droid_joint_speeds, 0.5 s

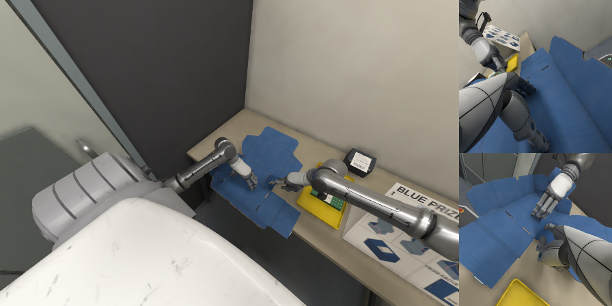R joints 64 30 -86 95 76 -48 -20, 548 24 830, 2 -18 -98, -11 98 -18, 0, tips 29 91 94, 27 156 103, 6 43 70, -11 41 64. L joints 3 28 -10 112 63 -86 -58, 461 249 796, 2 -3 -100, -14 99 -3, 104, tips 9 10 132, 25 -112 135, 6 -113 135, -11 -113 132. Torso joints 812. Base. Head 39 50. Camera 112 49 1507, 50 41 -76, 63 -78 0

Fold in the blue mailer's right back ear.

[-0.12, 0.25, 0.02, 0.31, -0.26, 0.03, 0.35, 1.00, 0.000, 0.000, 0.000, 0.014, -0.004, 0.005, 0.000, 0.000, 0.000, 0.000, 0.000, 0.000, 0.00, 0.00, 0.00, 0.00, 0.00, 0.00, 0.00, 0.01, 0.000, 0.000, 0.000, 0.000, 0.000, 0.000, 0.000, 0.000, 0.000, 0.000, 0.000, 0.000, 0.000, 0.000, 0.000, -0.002, 0.00, 0.00]
